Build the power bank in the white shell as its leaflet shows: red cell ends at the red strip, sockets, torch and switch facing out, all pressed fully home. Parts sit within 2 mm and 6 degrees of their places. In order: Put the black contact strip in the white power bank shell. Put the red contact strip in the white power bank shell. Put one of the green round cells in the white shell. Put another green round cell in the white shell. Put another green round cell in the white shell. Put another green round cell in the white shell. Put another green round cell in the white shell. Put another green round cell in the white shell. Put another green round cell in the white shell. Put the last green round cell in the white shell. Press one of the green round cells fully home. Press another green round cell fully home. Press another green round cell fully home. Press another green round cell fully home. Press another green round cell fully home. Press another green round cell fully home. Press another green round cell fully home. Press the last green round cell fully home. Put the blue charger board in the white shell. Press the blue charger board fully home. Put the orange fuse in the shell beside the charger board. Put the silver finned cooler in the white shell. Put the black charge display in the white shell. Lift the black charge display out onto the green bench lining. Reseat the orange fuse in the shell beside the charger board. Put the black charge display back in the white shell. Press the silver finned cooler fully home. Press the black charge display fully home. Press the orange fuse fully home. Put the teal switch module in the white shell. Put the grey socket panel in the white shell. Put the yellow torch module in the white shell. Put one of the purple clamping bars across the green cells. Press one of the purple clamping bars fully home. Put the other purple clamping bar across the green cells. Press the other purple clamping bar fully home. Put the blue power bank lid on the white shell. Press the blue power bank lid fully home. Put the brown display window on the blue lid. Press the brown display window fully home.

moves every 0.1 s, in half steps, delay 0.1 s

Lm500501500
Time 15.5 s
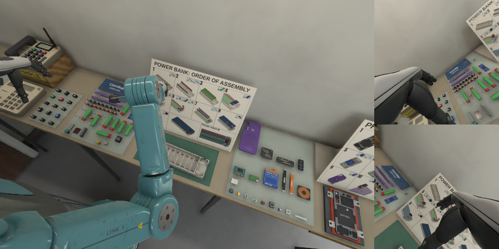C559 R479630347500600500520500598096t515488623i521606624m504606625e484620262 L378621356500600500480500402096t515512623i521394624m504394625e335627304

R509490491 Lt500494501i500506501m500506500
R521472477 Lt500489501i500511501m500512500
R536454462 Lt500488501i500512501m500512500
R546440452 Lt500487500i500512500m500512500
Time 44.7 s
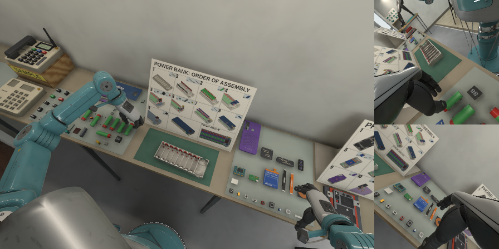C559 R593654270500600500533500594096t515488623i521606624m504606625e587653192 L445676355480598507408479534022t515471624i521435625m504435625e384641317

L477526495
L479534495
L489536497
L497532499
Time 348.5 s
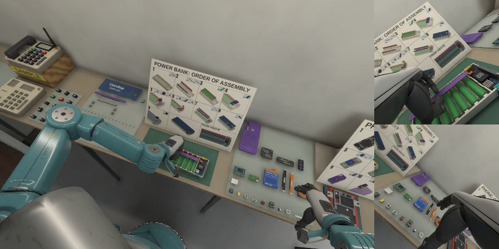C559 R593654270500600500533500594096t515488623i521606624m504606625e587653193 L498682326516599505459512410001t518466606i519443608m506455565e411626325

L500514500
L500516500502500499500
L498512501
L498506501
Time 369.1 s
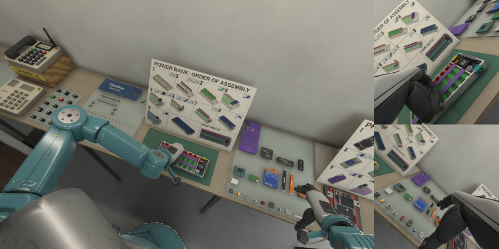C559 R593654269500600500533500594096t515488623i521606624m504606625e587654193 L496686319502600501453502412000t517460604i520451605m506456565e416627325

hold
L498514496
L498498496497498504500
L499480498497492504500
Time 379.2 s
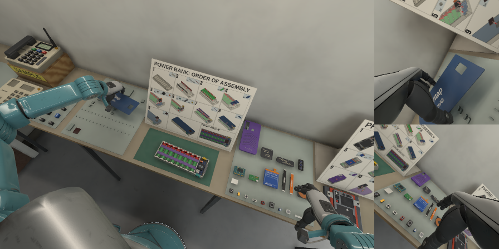C559 R593654269500600500533500594096t515488623i521606624m504606625e587653193 L425672382477596515447500415050t515497625i515409625m506455563e365617311

L562486405
L572488410498504501500e518488513
L582494416498502501500e539488526
L585498422496498502500e552492533
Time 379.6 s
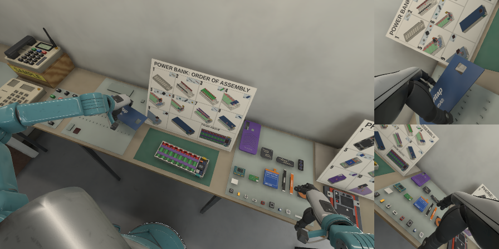C559 R593654269500600500533500594096t515488623i521606624m504606625e587654193 L440669363478596515444500417050t515497625i515409625m506455563e367615313

L588502427498494501500e571496538
L592504431498494501500e584498541
L594508435498494501500e592502539
L595510436497492499500e602504533
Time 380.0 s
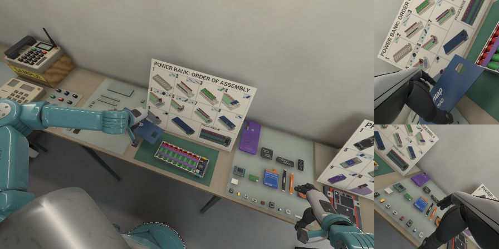C559 R593654270500600500533500594096t515488623i521606624m504606625e587653193 L462670346476596513448499415050t515497625i516409625m506455563e385615321

L593512437499490498500e612506525
L593514437500490500500e617510518
L593518437500492500500e618514508
L594518439500492500500e622514497
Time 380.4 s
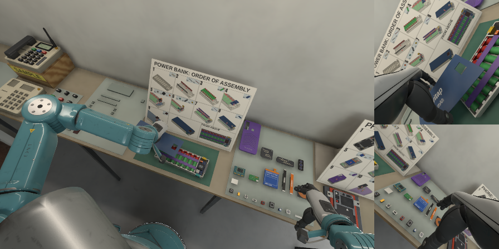C559 R593654270500600500533500594096t515488623i521606624m504606625e587653193 L480673334476596511454499411050t515497625i516409625m506455563e409617325

L594518439500490500500e620516486
L589518442500492500500e614518479
L572514452500494500500e588516477
L551512465500496500500e562512480
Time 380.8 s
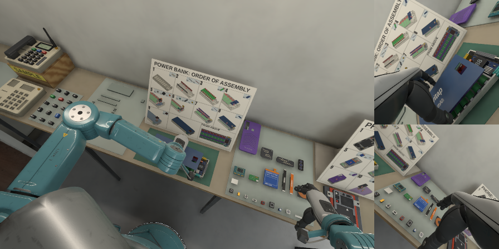C559 R594654270500600500533500594096t515488623i521606624m504606625e587653193 L499677321474596509460498408050t515497625i516409625m506455563e432621322

L529504482
hold
L500500500499500498500
hold
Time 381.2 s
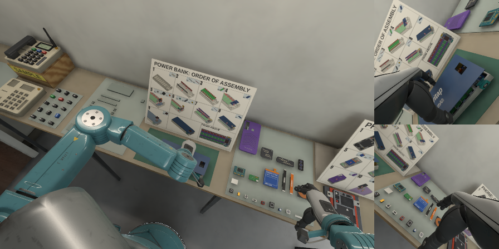C559 R593654270500600500533500594096t515488623i521606624m504606625e587653193 L502678320475596509461498408050t515497625i516409625m506455563e436621320

L500500500
hold
hold
L500506500
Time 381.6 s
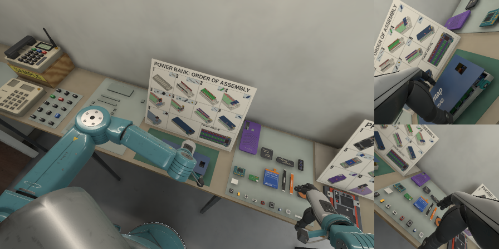C559 R593654270500600500533500594096t515488623i521606624m504606625e587653193 L502678320475596509460498408050t515497625i516409625m506455563e436621320

L500514500498500501500
L500518500
L498518501497502499500
L498516501497502499500
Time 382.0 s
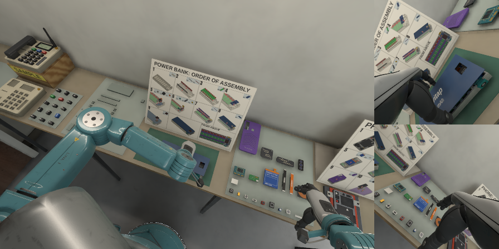C559 R594654270500600500533500594096t515488623i521606624m504606625e587653193 L502681320475596508460497408050t515497625i516409625m506455563e436623320

L498512501498500501500t501490501i500510501
L500506500t500497500i500503500
Lt500501500i500499500
Lt500501500i500498500
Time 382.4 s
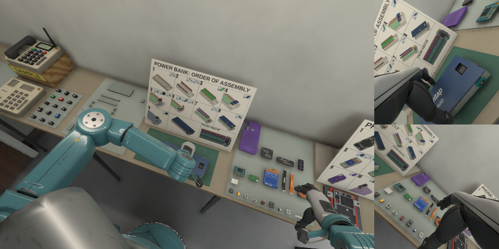C559 R593654269500600500533500594096t515488623i521606624m504606625e587653193 L502682320474596507460496408052t515499624i515408625m506455563e436624320

L500502500t500501500i500498500
Lt500502500i500498500
Lt500504500i500497500
hold
Lt500502500i500498500m500501505
Li500499500m500502507
